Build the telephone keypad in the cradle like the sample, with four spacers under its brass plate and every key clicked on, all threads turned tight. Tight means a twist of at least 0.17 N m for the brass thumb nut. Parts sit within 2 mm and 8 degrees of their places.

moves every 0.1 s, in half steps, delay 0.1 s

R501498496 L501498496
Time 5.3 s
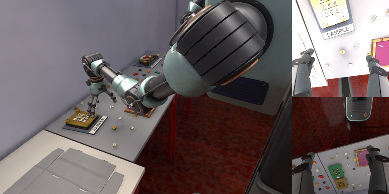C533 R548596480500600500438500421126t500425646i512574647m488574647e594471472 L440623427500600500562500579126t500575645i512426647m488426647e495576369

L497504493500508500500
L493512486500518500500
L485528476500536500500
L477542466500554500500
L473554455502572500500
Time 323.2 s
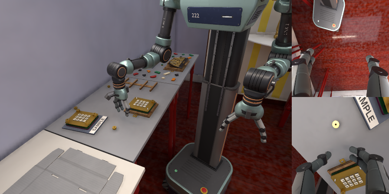C533 R461639436500600500430500571045t500468646i512530647m488531647e517581494 L588629378500600500586500448126t500575645i512426647m488426647e645576433

R467504464500396500500
R467506466500398500500
R470510469500406502500
R475514474500418502500
R484516482500440500500
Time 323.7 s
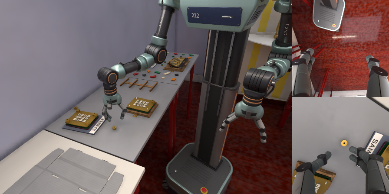C533 R452641427500600500401500486045t500468646i512530647m488531647e509578483 L588629378500600500586500448126t500575645i512426647m488426647e645576433

R492514490500466500500
R497512495498484500500
R500508500
hold
hold
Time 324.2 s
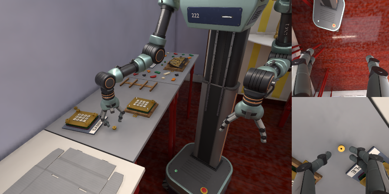C533 R450645424500600500407500463045t500468646i512530647m488531647e506576479 L588629378500600500586500448126t500575645i512426647m488426647e645576433

hold
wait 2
R502504500t500505500i500494500m500495500
R500510500
R500516498t500505500m500495500
R500522498t500505500i500494500m500495500
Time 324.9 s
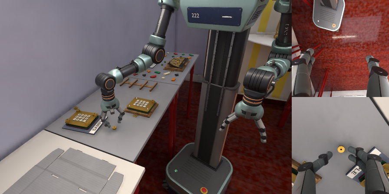C533 R450647424500600500407500464037t500472645i512526647m488527647e506576479 L588629378500600500586500448126t500575645i512426647m488426647e645576433

R500524500t500505500i500494500m500495500
R502522500t500505500m500495500
R502516500t500505500i500494500m500495500
R502512502t500505500i500494500m500495500
Rt500505500i500494500m500495500
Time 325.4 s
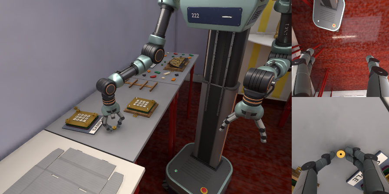C533 R450653423500600500407500463023t500479645i512518647m488521647e505575477 L588629378500600500586500448126t500575645i512426647m488426647e645576433

Rt500505500i500494500m500495500
Rt500505500i500494500m500495500
Rt500502500i500494500m500495500
Rt500499500i500499499m500495500
Rt500503498i500496498m500498499
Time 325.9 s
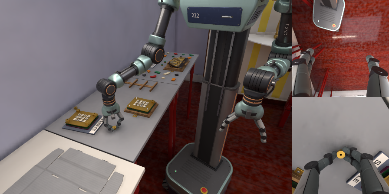C533 R450653424500600500407500464013t500483646i512513648m488514647e505575477 L588629378500600500586500448126t500575645i512426647m488426647e645576433

Rt500509497i500494497m500496498
Rt500514495i500490497m500494497
Rt500511496i500492497
hold
Ri500491497
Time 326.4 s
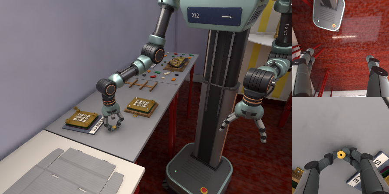C533 R450653424500600500407500464011t500485645i512512647m488514646e505575477 L588629378500600500586500448126t500575645i512426647m488426647e645576433

Rt500509497
hold
R500488500
R502474500
R503458503500494500500
R507448506500486500500
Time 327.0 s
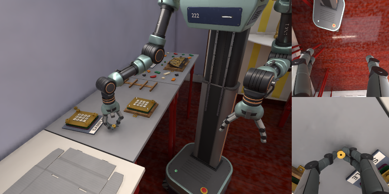C533 R450650424500600500407500463011t500485645i512512647m488514646e506575478 L588629378500600500586500448126t500575645i512426647m488426647e645576433

R518450512500466500500
R529462519500442500500
R537476527500422500500t500510496
R542484530500406500500t500511495i500490496m500492497
R546490531502400500500t500513495i500489496
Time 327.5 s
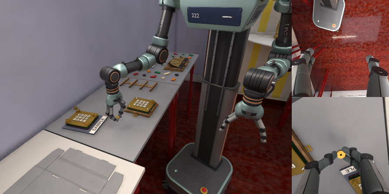C533 R456639428500600500437500422011t500485645i512512647m488514646e511578484 L588629378500600500586500448126t500575645i512426647m488426647e645576433

R546494531502398500500i500489495m500491496
R546498533500402500500
R546498533500402500500i500488495
R546498531500400500500
R546500531500398498500
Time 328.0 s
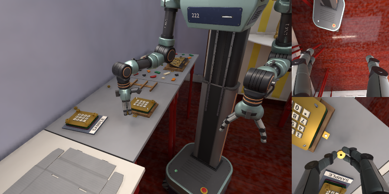C533 R469638437499600500527500404010t500485645i512512647m488513646e523582494 L588629378500600500586500448126t500575645i512426647m488426647e645576433

R548500533502398500500
R548498533500398500500
R546498533500402500500
R546500533500400500500
R548500533502398500500
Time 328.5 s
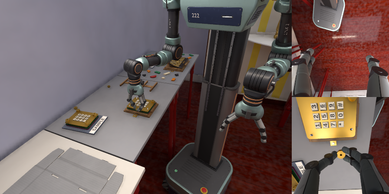C533 R481639446500600500594500466010t500485645i512512647m488513646e535582503 L588629378500600500586500448126t500575645i512426647m488426647e645576433

R546498531502400500500
R543500528500408500500
R537504525500420500500
R527508518500444500500
R514510511500466500500
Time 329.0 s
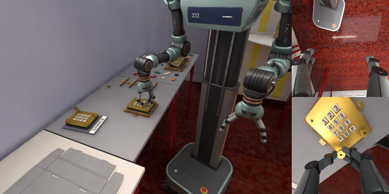C533 R493640453500600500586500550010t500485645i512512647m488513646e549579511 L588629378500600500586500448126t500575645i512426647m488426647e645576433

R505510505t500511495i500490496m500493497
R502508502500496498500t500509496i500492497m500495498
R500504500
R500500500
hold
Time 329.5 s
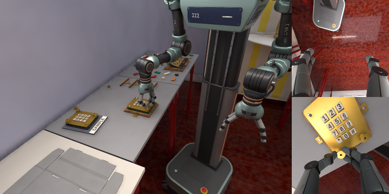C533 R494642454500600500583500556011t500485645i512512647m488514646e549579511 L588629378500600500586500448126t500575645i512426647m488426647e645576433

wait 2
R500504500
R498508500
R498506500500500502500
R500504500
R502506500
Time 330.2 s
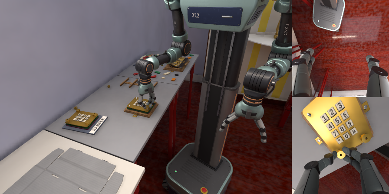C533 R494643454500600500583500556011t500485645i512512647m488514646e549579511 L588629378500600500586500448126t500575645i512426647m488426647e645576433

R502506502
R500504502500506500500
R500502500500518500500
R500500502500554500500
R500500502500592500500
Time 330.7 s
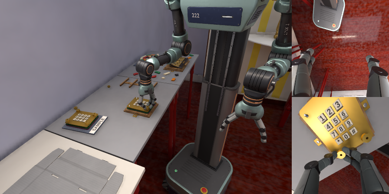C533 R494644454500600500589500546011t500485645i512512647m488514646e549579511 L588629378500600500586500448126t500575645i512426647m488426647e645576433

R502500502500608500500m500493498
R502500502500610500500i500491496
R502500502498612500500t500510496
R502500502498614500500
R502500502500612500500t500511496
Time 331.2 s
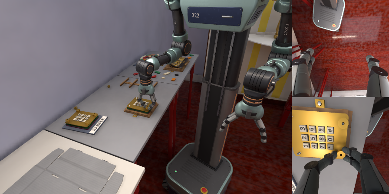C533 R494644454500600500590500457011t500485645i512512647m488513646e549579511 L588629378500600500586500448126t500575645i512426647m488426647e645576433

R502500500500614500500i500490497
R502500500500612500500t500512495i500490496m500492497
R502500500500612500500
R502500500500614500500t500513495i500489496m500491497
R502500500500610500500
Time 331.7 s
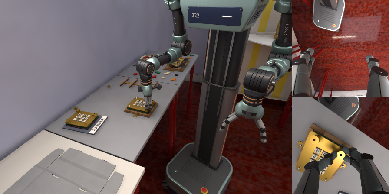C533 R494644454500600500505500400011t500485645i512512647m488513646e549579511 L588629378500600500586500448126t500575645i512426647m488426647e645576433

R502498500500610500500
R500498498500614500500t500511496i500491497m500493498
R500500498500614500500t500509497i500492497m500494498
R500500498498614500500
R500500498498612500500t500511495i500491496m500493497
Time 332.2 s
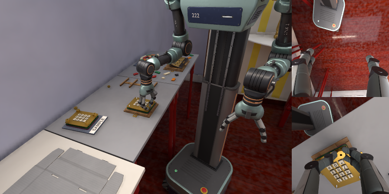C533 R495644454500600500411500455011t500485645i512512647m488513646e550579511 L588629378500600500586500448126t500575645i512426647m488426647e645576433

R500500500500614500500t500510496i500492497m500494498
R500500500500614500500t500511496i500491497m500493498
R500498500500614500500t500509496i500492497m500494498
R498498500500612500500t500510496
R498500500500614500500t500509497
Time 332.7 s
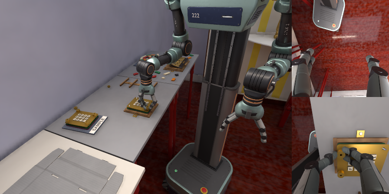C533 R494644454500600500418500557011t500485645i512512647m488514646e549579510 L588629378500600500586500448126t500575645i512426647m488426647e645576433

R498500500500614500500t500510496
R498500500500612500500t500511495i500490496m500492497
R500500502500612500500t500509497i500492497m500494498
R500498502500612500500
R500498502500612500500
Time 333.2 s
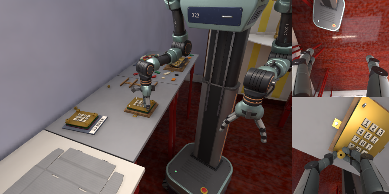C533 R494644453500600500500500600011t500485645i512512647m488514646e549579510 L588629378500600500586500448126t500575645i512426647m488426647e645576433

R500500502500580500500
R500500500500534500500t500509496
hold
hold
hold
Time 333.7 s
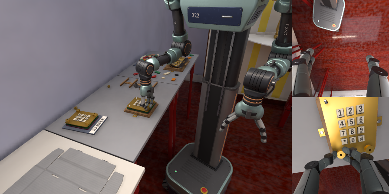C533 R494644454500600500554500584011t500485645i512512647m488514646e549579510 L588629378500600500586500448126t500575645i512426647m488426647e645576433

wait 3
Rt500506498i500495498m500496498
R502498500500498500500t500501500i500499500m500499500
R502498500500492500500t500499500i500501500m500501500
R502498500500480500500t500498500i500502500m500502500
R502498500500444500500t500497500i500503500m500504500
R502496502500408500500t500496500i500503500m500504500
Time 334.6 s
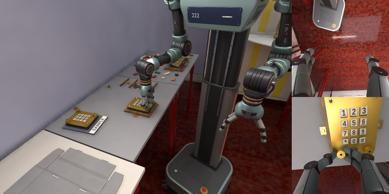C533 R494644454500600500542500591015t500483646i512514647m488515647e549579510 L588629378500600500586500448126t500575645i512426647m488426647e645576433

R500496502500392500500i500503500m500504500
R500498500500390500500m500502500
R500500500498386500500t500500499i500503500
R502500500498388500500t500501500i500502499
R502500502500390500500
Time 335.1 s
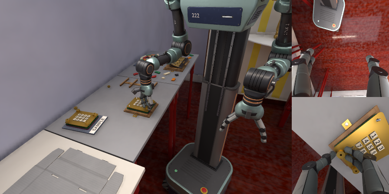C533 R494644453500600500444500583022t500480645i512518647m488519647e549579510 L588629378500600500586500448126t500575645i512426647m488426647e645576433

R500498502500388500500
R500498502500388500500
R500498500500388502500
R500500500500384502500
R500500502500386500500t500500499
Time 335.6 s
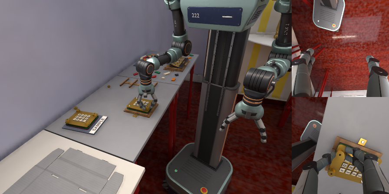C533 R494644453499600500402499480022t500480646i512519646m488519647e549579511 L588629378500600500586500448126t500575645i512426647m488426647e645576433

R502498502500390500500
R500498500500386500500
R500498500500386500500
R500500500500386500500
R500500502502388500500
